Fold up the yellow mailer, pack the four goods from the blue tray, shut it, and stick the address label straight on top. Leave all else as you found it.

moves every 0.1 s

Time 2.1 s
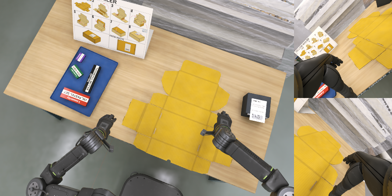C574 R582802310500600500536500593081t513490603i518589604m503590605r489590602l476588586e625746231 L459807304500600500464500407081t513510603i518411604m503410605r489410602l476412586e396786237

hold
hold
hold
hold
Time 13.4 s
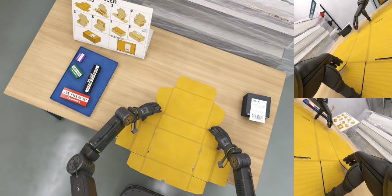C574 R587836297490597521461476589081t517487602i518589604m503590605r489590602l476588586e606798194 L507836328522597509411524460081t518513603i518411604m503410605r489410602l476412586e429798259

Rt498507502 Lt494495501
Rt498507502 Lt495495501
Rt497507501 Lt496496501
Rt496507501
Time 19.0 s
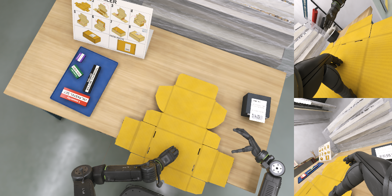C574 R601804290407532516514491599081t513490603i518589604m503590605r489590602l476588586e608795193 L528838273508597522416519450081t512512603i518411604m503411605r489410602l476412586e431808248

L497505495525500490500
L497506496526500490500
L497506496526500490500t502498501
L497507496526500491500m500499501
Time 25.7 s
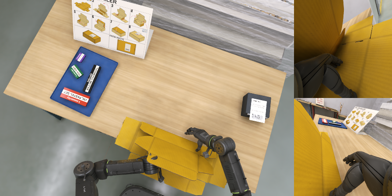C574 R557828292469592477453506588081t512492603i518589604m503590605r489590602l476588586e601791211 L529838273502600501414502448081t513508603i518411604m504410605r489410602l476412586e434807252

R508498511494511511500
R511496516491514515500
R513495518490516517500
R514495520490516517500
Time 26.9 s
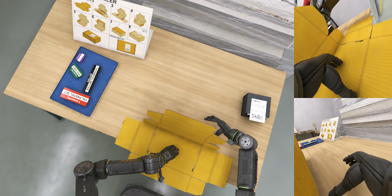C574 R579822306427568493491501600081t513491604i518589604m503590605r489590602l476588586e599789214 L529838273502600501414502448081t514508603i518411604m504410605r489410602l476412586e434807252

R563488470503502489500e533490470 Lm498507502
R559489467504500487500e533488469
R551491465505496485500e529489469
R535495466507491485500 Lt501499501m498507503
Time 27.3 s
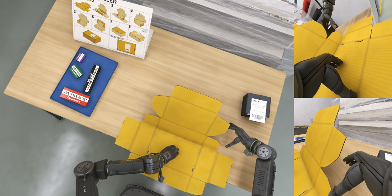C574 R598818296437577497491497600081t513490603i518589604m503590605r489590602l476588586e609786204 L529838273501600501414502448081t513508603i518411604m503410604r489410602l476412586e434807252

R519498467508487484500 L497504498499499502500
R505501470509484484500 L493492493501497500500t501499500
R497502471509482484500 L489482486503494498500
R493502472509482485500 L483482477507491494500t501501500
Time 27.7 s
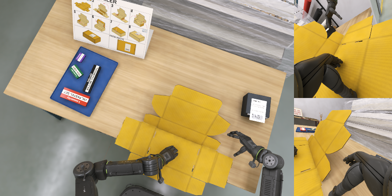C574 R604819287452588496475491596081t513490603i518589604m503590605r489590602l476588586e614786194 L527837272502600502416503446081t514506603i518411604m502415607r489410602l476412586e433807251

R491501471509482485500 L478487468510488491500t499503500m501498499
R491502471509482486500 L475496463512487489500t499504500m502494498
R491502471509482486500 L474500461513486488500
R492503472509482486500 L474502461513486487500t499501500
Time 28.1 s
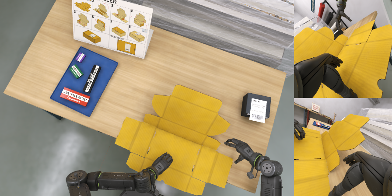C574 R602820278468595498455487588081t513490603i518589604m503590605r489590602l476588586e617787186 L521834262512598515425519437081t513511603i518411604m503412606r489410602l476412586e424810239

R491504472508481485500 L474504461514487487500
R489504473508481485500 L472505460515488486500e465500442
R484505476508481485500 L471507459516490486500e464493443
R471508483507482487500 L469510458516492486500e462486446
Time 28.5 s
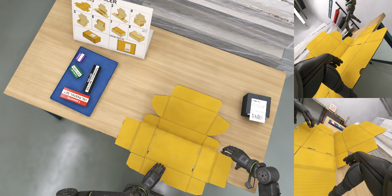C574 R599821269485599502435488575081t513490603i518589604m503590605r489590602l476588586e619786179 L513835251523592533439540432081t513511603i518411604m503411605r489410602l476412586e412811221

R457511492505484489500 L469514457517495486500e464481451
R444514503501486492500 L468517457517498485500e468478460
R436515512499489495500 L470517459517500486500e474479471
R431515518498490496500 L479513470512501490500e483485482
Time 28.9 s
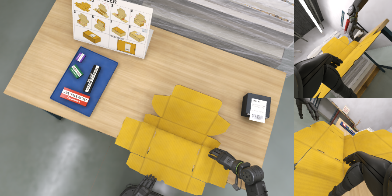C574 R584825269495600504423494563081t513490603i518589604m503590605r489590602l476588586e617789182 L503839238534579550450561438081t513510603i518411604m503411605r489410602l476412586e402805207

R435514518498492497500 L488507482
R453509513499494498500
hold
hold
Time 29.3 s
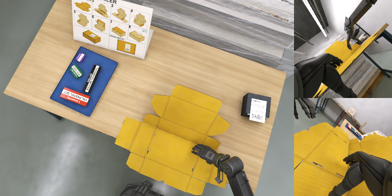C574 R567829274497600501418497557081t513490603i518589604m503590605r489590602l476588586e611793191 L500841234538575554453566442081t513510603i518411604m503411605r489410602l476412586e400803205

hold
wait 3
L500500500
R500500499
L500501500
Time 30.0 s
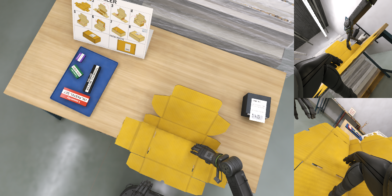C574 R567829274497600501418497557081t513490603i518589604m503590605r489590602l476588586e610794192 L500841234538575554452566442081t513510603i518411604m503411605r489410602l476412586e400803205

hold
hold
hold
R481505509500499499500 L505522498505500496500
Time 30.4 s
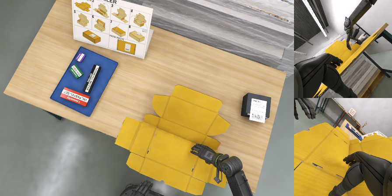C574 R567829274497600501418497557081t513490603i518589604m503590605r489590602l476588586e610794192 L500841234538575554453566442081t513510603i518411604m503411605r489410602l476412586e400803205

R462510517499498499500 L511542497510501492500
R449516523 L517552502512502490500
R450520522500498499500 L520547510510502491500
R464524515 L521532521
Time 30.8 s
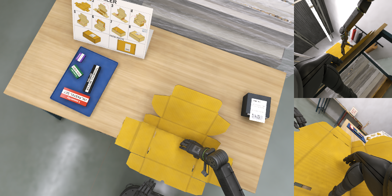C574 R552835281498600500417498556081t513490603i518589604m503590605r489590602l476588586e603797200 L506856236546563562459577451081t513510603i518411604m503411605r489410602l476412586e408811205

R480526508501499499500 L520517527
R492520502 L514496520
L506479509
L501467501498500502500
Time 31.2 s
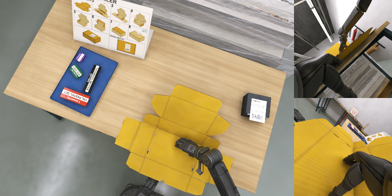C574 R549839282498600502417497555081t512489603i518589604m503588604r489590602l476588586e599799203 L510855242547562563460578452081t513510603i518411604m503412606r489410602l476412586e413814207

Rm500502501 L499461501495500504500
L500459505492500507500m500498499e484489500
Rt500502501m501503502 L501458510489500509500m500496499e486491504
Rm501504502 L502460515488504511500m499494499
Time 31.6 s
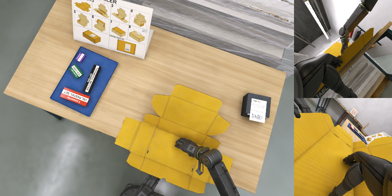C574 R549839282498600503417497555081t512488603i518589604m503588604r489590602l476588586e599799203 L510843243541572557454570445081t513510603i518411604m504414606r490411603l476412586e408810207

Rt501503501 L502462520486508512500
Rm501505502 L503467524486512513500m499494498r500498499
Rm501505501 L503472527487515514500
L505478530488517514500m500496498r500497499
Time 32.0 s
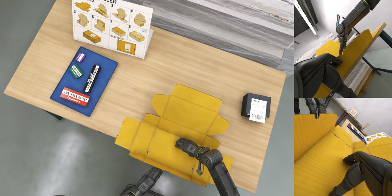C574 R549838282497600503417496555081t512489603i518589604m503588605r489590602l476588586e599800202 L510833250535585540438553442081t513510603i518411604m503409604r490413603l477414587e405807217

Rm501505501 L506484533489518514500m500497499l500497498
R500510499m501506501 L506491537490518514500m500501501r499495499
Rt501503501 L506498540491518514500m500503501l500497498
Rm502506500 L506504540491517514500r499492498l500498499
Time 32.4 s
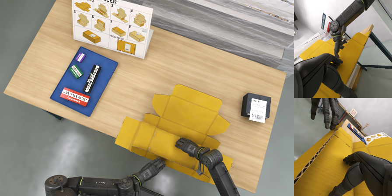C574 R549838282497600503417496555081t513489603i518589604m503588606r489590602l476588586e599800202 L512831260528593524420537452081t513510603i518411604m503409605r490414603l477413586e406799237

Rm502507500 L505507537492516514500r499491498l499499499
L503506528494511511500r498491497
Rm501507499 Lr498492498
L500504509498502503500r497494498
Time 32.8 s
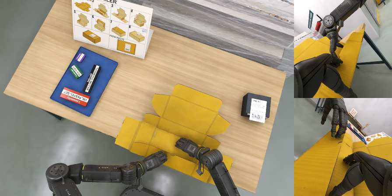C574 R549838282498600503417496555081t512489603i518589604m503590605r489590602l476588586e599800202 L513832267521597516411525461081t513510603i518411604m503410605r492411602l476412585e408792249

Lr496493498
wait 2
Rm501501501 Lr495493497
Rt503504501
Rm501500501 Lr494492498
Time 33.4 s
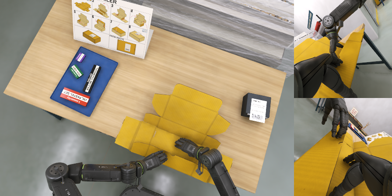C574 R549839282498600503417497555081t512489603i518589604m503593605r489590602l476588586e599800203 L513832267521597515411525462081t513510603i518411604m503410605r492410601l476412585e408792250

Rm501499501
Rt503505501m501498501 Lr493493498
Rt503506501
Rm502497502
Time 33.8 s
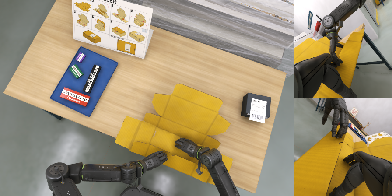C574 R549839282499600502417498555081t512489603i518589604m503594604r489590602l476588586e599800203 L513832267521597515411525462081t513511603i518411604m503410605r490409602l476412585e408792250

Rm502496502 Lr494494498
Rt503505501m502495502
Rt503504501m502494502
Rm502493502
Rm502492502 Lr495495499
Rt503504501m502491502
hold
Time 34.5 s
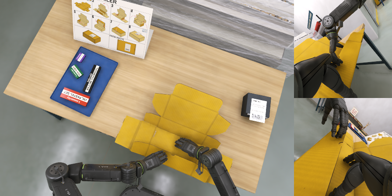C574 R549839282499600502417497555081t512488602i518589604m503593604r489590602l476588586e599800203 L513832267521597515411525462081t513511603i518411604m503410605r489409602l476412585e408792250

Rm502490502
hold
Rm502489503 Lr495496498
Rm502489503
Rm502488503
Rm502487503 Lr495496499
hold
Rm502486503
hold
Rm502485502
Lr495497499
Rm502484502
L500496503497498504500r495497500
Rm502484502 L501480501493498509500
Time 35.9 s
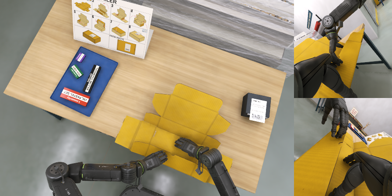C574 R549839282498600503417497555081t513488602i518589604m503592605r489590602l476588586e599800203 L513831267520597514411524462081t513511603i518411604m503410605r490410602l476412585e409792250

Rm502483502 L501465499488497513500
L499457498485496514500
Rm501483503 L496460498483496511500r498499499e514478527
Rm501483503 L490472501482494505500r503502500l500497498
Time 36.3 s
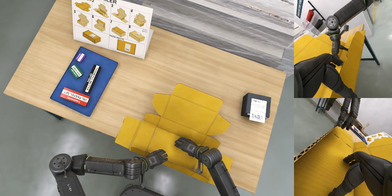C574 R549839283498600503416497555081t514488602i518589604m504592605r489590602l476588586e599800203 L512818266507600499410506456081t513510603i518411604m503411605r485407602l475412585e414787258

Rm501482503 L486484504481492499500r504503500l501500500
L483493507481490495500r502503501l500497499
Rt501505501m501481502 L483498508481490492500r502502500l501500501
L483500509481490491500r501501500l501501501
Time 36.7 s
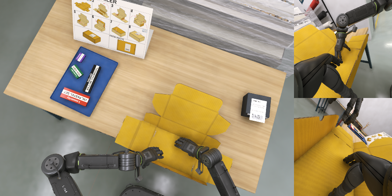C574 R549839283498600503416497555081t513488602i518589604m504591605r489590602l476588586e599800203 L507816267513597479415500447081t513511603i518411604m503410605r489410602l476410584e408781258

L483501508481490491500
Rm501481502 L483501508482490491500
Rm501480502 L485500507484491492500
Rt501505501
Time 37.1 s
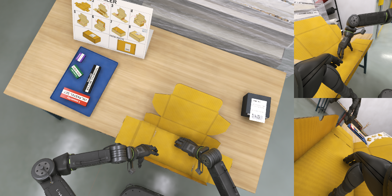C574 R549838283498600503416497555081t513488602i518589604m503591605r489590602l476588586e599800203 L502815269525589463421497439081t513510603i518411604m503410605r489410602l477411585e401776253

L496500503495497497500
Rm501480502
Rt501505501
Rm501479502
Rt500505501
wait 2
Rm501479502 L502500499
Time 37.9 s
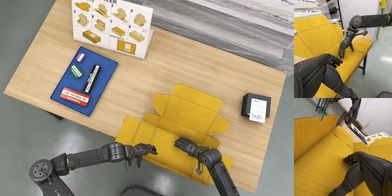C574 R548838283498600503417497555081t513488602i518589604m503591605r489590602l476588586e599800203 L502816270527588461422497438081t513510603i518411604m503410605r489410602l477411585e399775252

Rm501478502
hold
Rm502478502
hold
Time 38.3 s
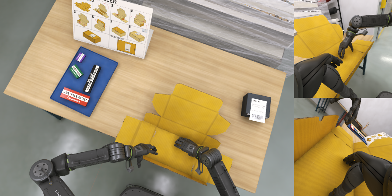C574 R548838283498600503417496555081t513489602i518589604m503588605r489590602l476588586e599800203 L502816270527588461422497438081t513510603i518411604m503410605r489410602l477411585e400776252

Rt500505501
hold
Rm501484502
hold
Rm501488503
Rm501490503 L499500501500499500500
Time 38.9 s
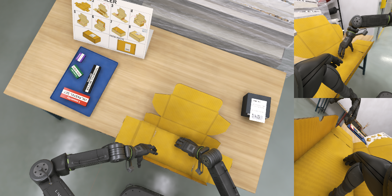C574 R549838283497600503417496555081t513490603i518589604m503583606r489590602l476588586e599800202 L502816270527588461422497438081t513510603i518411604m503410605r489410602l477411585e400776252

Rm501491503 L488502507499493497500
Rm501492502 L474505514499487494500
Rm501493502 L462507520498482491500
Rm501495502 L457509522498479489500
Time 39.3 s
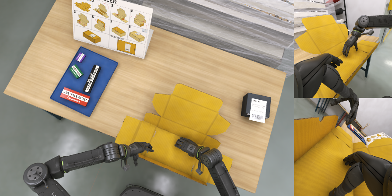C574 R549838283497600503417496555081t513491603i518589604m504584606r489590602l476588586e599800202 L496817273536586463429500430081t513510603i518411604m503410605r489410602l477411585e394771247

Rm501496502 L461514523497479489500
Rm501497502 L469522522495479490500
Rm501498501 L486533520493483492500
Rm501499501 L503541518492486493500
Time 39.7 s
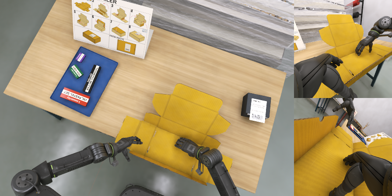C574 R549838282497600503417496555081t513491603i518589604m503584606r489590602l476588586e599800202 L486822280553579470447503415081t513510603i518411604m503410605r489410602l477412585e388764242

Rm501500501 L516535523494491495500
Rm502501501 L522524530495494497500
Rm502502501 L529509535
Rm502503501 L535500535
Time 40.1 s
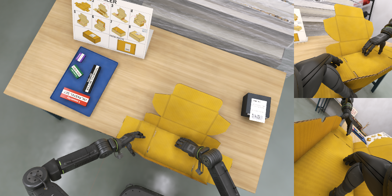C574 R549838282498600503417497555081t513491603i518589604m504585606r489590602l476588586e599800202 L492831289559574469454500411081t513511603i518411604m503410605r489410602l477412585e395776245

Rt500502500m501504501 L543496525500499500500
Rm501505501 L549496511
Rm501506501 L551500492501495501500
Rm501507501 L548504480501491500500t503499501
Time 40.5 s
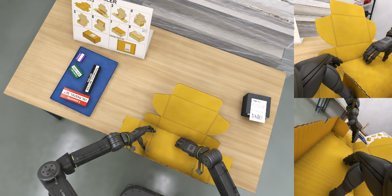C574 R549838282498600503417497555081t513492603i518589604m504585605r489590602l476588586e599799202 L506831294559574469455499411081t511512603i518411604m503410605r489410602l477412585e405786251

Rm501508501 L535505480501490500500t503498501
L518503488
Rm501509500 L494501502500499500500t503498500
Rm501509500 L472500514500505500500
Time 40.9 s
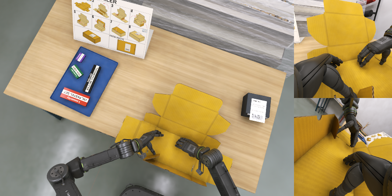C574 R549838282498600503417497555081t513493603i518589604m504586606r489590602l476588586e599799202 L514832289561575474462500408081t513509604i518411604m503410605r489410602l477412585e410794248

Rm501510499 L457499524500509500500t501501500
L450498529500510500500
Rm500511499 L448498532500510500500t499502500
L449498534500511500500
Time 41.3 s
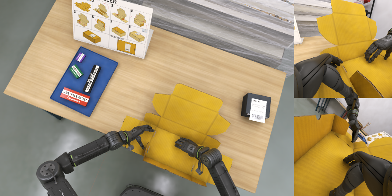C574 R549838282499600502417498555081t513492603i518589604m504593605r489590602l476588586e599799203 L500832297558575468452499412081t514510603i518411604m503410605r489410602l477412585e402782251

L457497539500514500500t499500500
Rm500502500 L466496546500518499500
Rm499500500 L477496551500520499500
Rm500498501 L487497552500520499500
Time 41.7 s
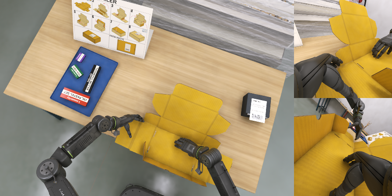C574 R549838282499600501417499555081t512491602i518589604m504596604r489590602l476588586e599799203 L487831311552575458438499421081t513510603i518411604m503410605r489410602l477412585e406782254

Rt501502500m499496501 L502501544501517499500
Rm499495501 L516506533501513499500
Rm499494502 L527511513501509500500
Rt501503501m499493502 L530513494
